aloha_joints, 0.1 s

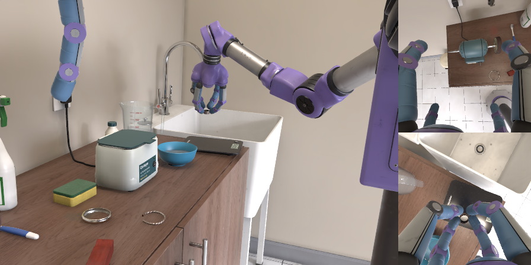R joints 43 36 69 151 125 -50, 674 -655 155, 17 -28 -94, -96 17 -23, 20, tips 0 -17 177, 18 0 176, 4 22 179, -24 -4 179. L joints 21 120 133 -105 84 -28, 471 415 425, 49 18 -85, 64 -74 21, 195, tips 0 110 179, 110 0 179, 0 -110 179, -110 0 179. Camera 95 673 442, 40 -88 -26, -90 -43 5
[0.374, 2.095, 2.319, -1.838, 1.458, -0.495, 1.00, 0.000, 0.110, 0.179, 0.110, 0.000, 0.179, 0.000, -0.110, 0.179, -0.110, 0.000, 0.179, 0.744, 0.630, 1.204, 2.635, 2.185, -0.875, 0.10, 0.000, -0.017, 0.177, 0.018, 0.000, 0.176, 0.004, 0.022, 0.179, -0.024, -0.004, 0.179]

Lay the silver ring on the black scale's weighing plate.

[0.372, 2.098, 2.318, -1.836, 1.456, -0.494, 1.00, 0.000, 0.110, 0.179, 0.110, 0.000, 0.179, 0.000, -0.110, 0.179, -0.110, 0.000, 0.179, 0.694, 0.628, 1.168, 2.704, 2.063, -0.764, 0.03, 0.000, -0.017, 0.177, 0.019, 0.000, 0.176, 0.000, 0.016, 0.176, -0.017, 0.000, 0.176]
